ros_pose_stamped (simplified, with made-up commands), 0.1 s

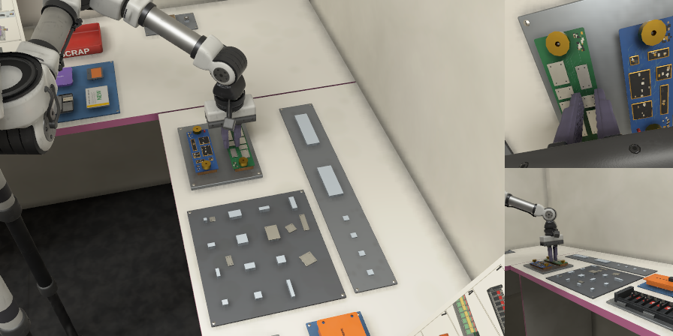R 658 125 31, 0 0 -100, -100 8 0, 15. Base. Camera 389 -861 1018, 21 65 -73, 95 -31 0
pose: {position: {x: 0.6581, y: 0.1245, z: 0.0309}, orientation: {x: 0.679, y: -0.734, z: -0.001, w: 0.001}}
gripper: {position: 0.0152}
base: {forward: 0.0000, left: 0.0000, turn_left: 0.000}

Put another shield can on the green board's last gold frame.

pose: {position: {x: 0.6581, y: 0.1245, z: 0.0299}, orientation: {x: 0.679, y: -0.734, z: 0.000, w: 0.001}}
gripper: {position: 0.0305}
